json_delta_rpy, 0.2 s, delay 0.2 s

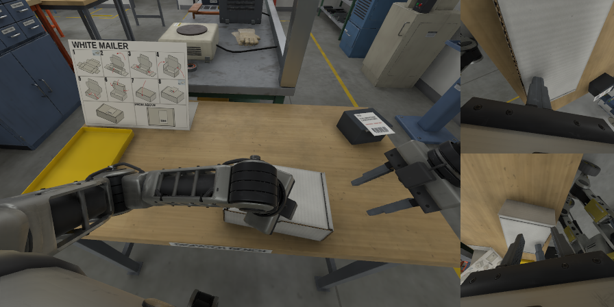R 373 -198 951, -4 47 -88, -88 -44 -20, 52. L 332 -35 891, 36 -30 -88, 87 -23 44, 0. Base. Head 16 49. Camera 115 21 1299, 64 18 -75, 27 -96 0

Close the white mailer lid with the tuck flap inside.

{"right": {"position": {"x": 46.2, "y": -11.6, "z": 4.4}, "rotation": {"roll": -0.7, "pitch": -5.2, "yaw": -1.7}, "grip": 0.42}, "left": {"position": {"x": 1.3, "y": 24.4, "z": 31.4}, "rotation": {"roll": 0.7, "pitch": 2.4, "yaw": -3.1}, "grip": 0.32}}
